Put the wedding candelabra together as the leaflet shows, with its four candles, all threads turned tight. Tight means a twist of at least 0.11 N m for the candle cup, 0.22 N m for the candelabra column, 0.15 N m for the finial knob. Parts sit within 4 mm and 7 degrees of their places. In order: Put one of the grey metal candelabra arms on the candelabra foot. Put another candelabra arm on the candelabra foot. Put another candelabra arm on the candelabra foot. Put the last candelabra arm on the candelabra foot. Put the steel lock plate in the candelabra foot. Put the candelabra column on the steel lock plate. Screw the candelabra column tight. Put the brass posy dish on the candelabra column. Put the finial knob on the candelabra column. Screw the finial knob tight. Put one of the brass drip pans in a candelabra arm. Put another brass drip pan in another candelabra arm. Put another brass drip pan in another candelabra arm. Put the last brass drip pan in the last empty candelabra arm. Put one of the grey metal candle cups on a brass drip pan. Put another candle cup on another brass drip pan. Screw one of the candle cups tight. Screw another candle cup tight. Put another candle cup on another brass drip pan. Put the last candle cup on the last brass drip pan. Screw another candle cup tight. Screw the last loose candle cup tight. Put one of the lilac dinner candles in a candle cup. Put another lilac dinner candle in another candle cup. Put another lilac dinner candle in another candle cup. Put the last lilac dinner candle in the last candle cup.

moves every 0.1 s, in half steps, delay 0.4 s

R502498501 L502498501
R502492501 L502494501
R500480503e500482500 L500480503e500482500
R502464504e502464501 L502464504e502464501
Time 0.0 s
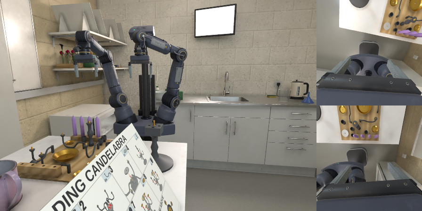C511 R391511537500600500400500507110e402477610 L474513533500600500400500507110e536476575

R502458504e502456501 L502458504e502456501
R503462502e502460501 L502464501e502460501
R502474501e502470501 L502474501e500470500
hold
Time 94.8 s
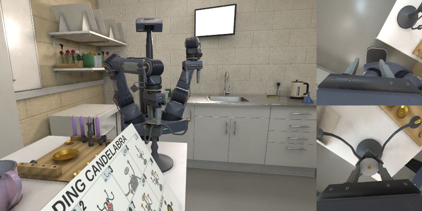C511 R495557443500600500446500584053e442493501 L552522526502599489402500478060e569473609

hold
R499500502500500500519
hold
hold
hold
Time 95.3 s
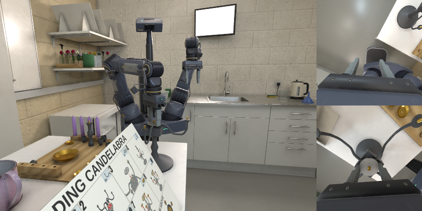C511 R495558443500600500447500584053e442493500 L552522526502599489402500478060e569473609

hold
hold
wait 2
R499492502
R499480502
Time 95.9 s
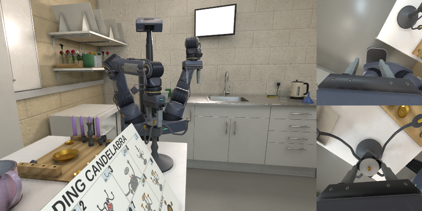C511 R495559443500600500447500584072e442494500 L552522526502599489402500478060e569473609

R497464505
R490450508
R474442516500502500480
R453436528500506500500
R432434538500508500500
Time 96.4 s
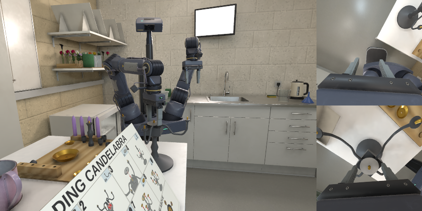C511 R495556443500600500446500584072e442493501 L552522526502599489402500478060e569473609

R423438544500508500500
R412450549500508500500
R407470552502508501500e434468564
R405492553502508501500
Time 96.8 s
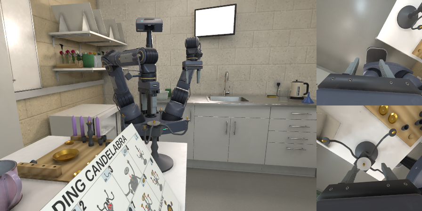C511 R488543447500600499449501586068e438488506 L552522526502599489402500478060e569473609

R405512553502508501500
R405526553500508500500
R405536553500508500500
R407538552502508501500
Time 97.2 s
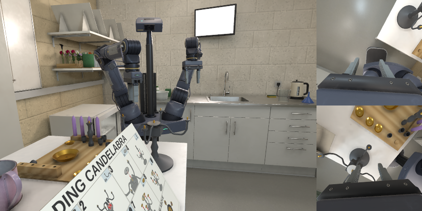C511 R469535457500600499454501589052e425479519 L552522526502599489402500478060e569473609

R409540551502508501500
R410540549500508500500
R409540551500508500500
R410540552500508500500
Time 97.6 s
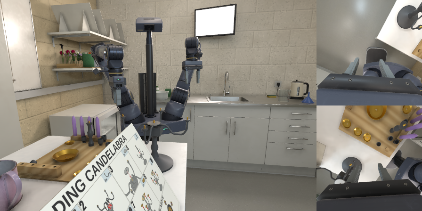C511 R448541468500600499460501591052e414474536 L552522526502599489402500478060e569473608

R410540552500508500500
R415538548500508500500
R420536544502508501500
R435528537502506501500
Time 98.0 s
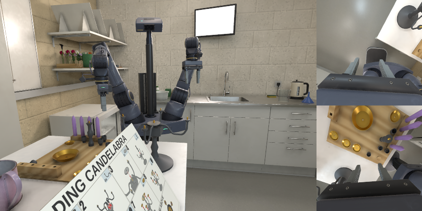C511 R429550478500600500465500594052e412471551 L552522526502599489402500478060e569473608

R456518525500504500500
R475510514
hold
hold
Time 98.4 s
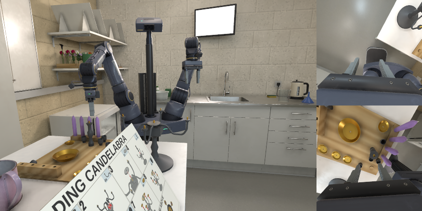C511 R411559488500600500471500596052e413469560 L551522526502599489402500478060e569473608

hold
hold
hold
R502500501
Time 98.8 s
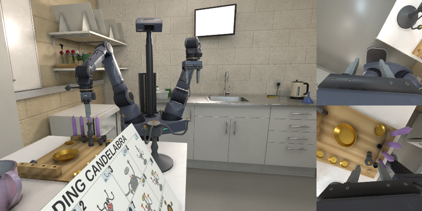C511 R406561491501600500472500596052e414469561 L551522526502599489402500478060e569473608

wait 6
R500508503
R500520503
R499536502
R500550500
R500560500
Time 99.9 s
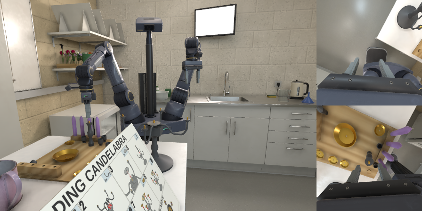C511 R406561490500600500472500596052e414469561 L551522526502599489402500478060e569473608

R499564502
R500562503
R500556503
R500542503
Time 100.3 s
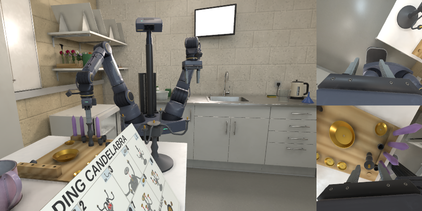C511 R406570490500600500472500596052e413470557 L551522526502599489402500478060e569473608

R502524501
R500510503
hold
hold
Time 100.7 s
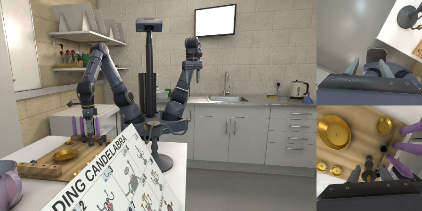C511 R406583491500600500472500596052e410472549 L551522526502599489402500478060e569473608

R500498500500500500460
R500500500500500500460
R502500501500500500460
R500498503
R500498503500500500461
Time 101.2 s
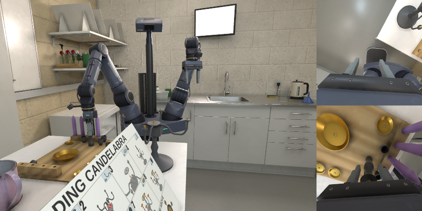C511 R406585491500600500472500596052e409472547 L551522526502599489402500478060e569473608

hold
hold
hold
hold
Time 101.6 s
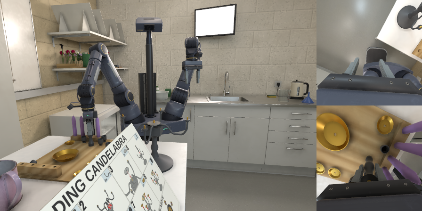C511 R406585491500600500472500596033e409473547 L551522526502599489402500478060e569473608

hold
R500486500
R502470501
R507456500499494502500
R515448496499486502500
R525448488500464500500
R534454482500442500500
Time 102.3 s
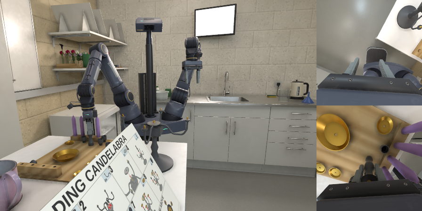C511 R406584490500600500472500596033e409472548 L551522526502599489402500478060e569473608

R538456480500430500500
R541458480500430500500
R543460481500430500500
R545462480500426500500
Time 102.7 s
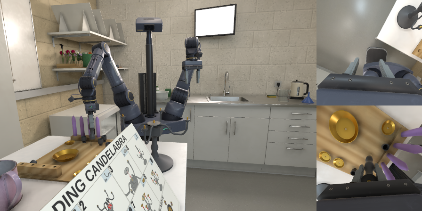C511 R410574489500600500453500588033e411471553 L551522526502599489402500478060e569473608

R545464478500426500500
R545466478500428500500
R546466479500428500500
R549468478500428500500
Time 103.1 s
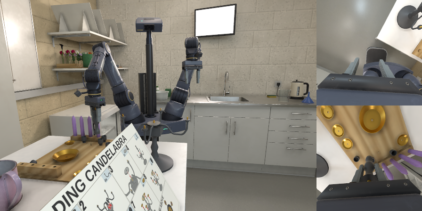C511 R419565484500600500415500552033e412470554 L551522526502599489402500478060e569473608

R549470478500430500500
R548472477500430500500
R549474475500428500500e494510464
R550474477500428500500
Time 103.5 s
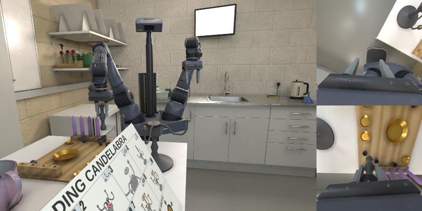C511 R429558479500600500400500499033e412471550 L551522526502599489402500478060e569473608

R550476477500428500500
R553476476500426500500
R553476476500426500500
R550476477498428499500
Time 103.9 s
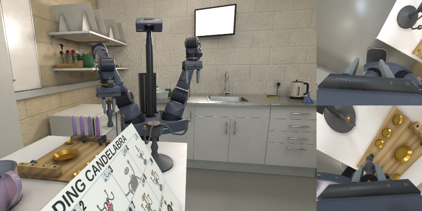C511 R440552473499600500415500448033e411472544 L552522526502599489402500478060e569473608

R550478477498428499500
R550478477500428500500
R550478477500430500500
R552478475500428500500
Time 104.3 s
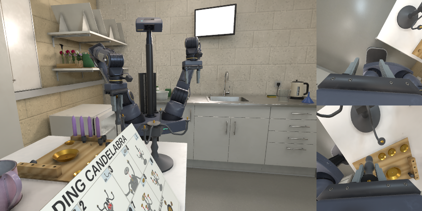C511 R452547468499600500455500411033e412475535 L552522526502599489402500478060e569473608

R553476476500428500500
R550476477500428500500
R550478477498428499500
R553478476498426499500e527530451
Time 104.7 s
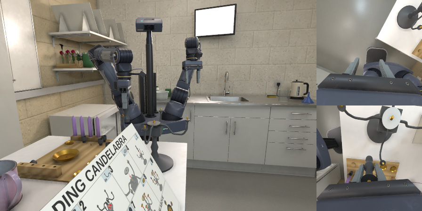C511 R463543462500600500508500400033e415479525 L552522526502599489402500478060e569473608

R550478477500428500500
R550478477500428500500
R550476477500428500500
R550476477500428500500
